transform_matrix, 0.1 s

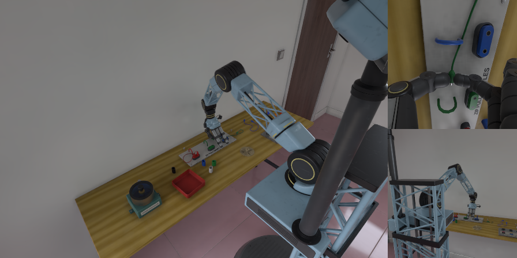R 777 -148 30, -18 -1 -98, -98 0 18, 4, tips 0 -16 158, 30 106 172, 0 12 160, -30 110 169. Base. Camera -171 717 1051, 65 -48 -59, -62 -79 -5
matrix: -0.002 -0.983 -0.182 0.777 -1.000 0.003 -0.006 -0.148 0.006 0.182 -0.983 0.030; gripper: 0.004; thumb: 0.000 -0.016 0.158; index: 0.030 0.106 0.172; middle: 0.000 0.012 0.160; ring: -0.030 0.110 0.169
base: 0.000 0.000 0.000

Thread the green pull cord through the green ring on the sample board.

matrix: -0.001 -0.984 -0.178 0.780 -1.000 0.002 -0.005 -0.122 0.005 0.178 -0.984 0.023; gripper: 0.000; thumb: 0.000 -0.013 0.156; index: 0.030 0.111 0.168; middle: 0.000 0.006 0.157; ring: -0.030 0.111 0.167
